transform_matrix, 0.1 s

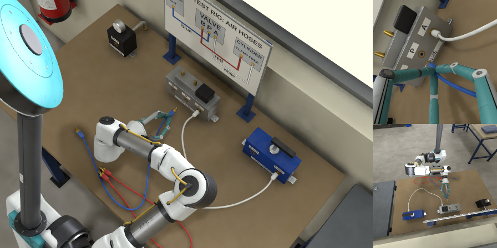R 660 0 60, 89 -6 -44, -44 3 -90, 3, tips 0 -7 198, 9 3 199, -7 2 200. Base. Camera 82 -546 1556, 36 28 -89, 66 -75 3
matrix: -0.068 -0.443 0.894 0.660 -0.998 0.026 -0.063 0.000 0.005 -0.896 -0.444 0.060; gripper: 0.003; thumb: 0.000 -0.007 0.198; index: 0.009 0.003 0.199; middle: -0.007 0.002 0.200
base: 0.000 0.000 0.000

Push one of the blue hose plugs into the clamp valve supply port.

matrix: -0.066 -0.442 0.894 0.672 -0.998 0.024 -0.062 0.000 0.006 -0.896 -0.443 0.052; gripper: 0.000; index: 0.003 0.002 0.197; middle: 0.001 0.000 0.197
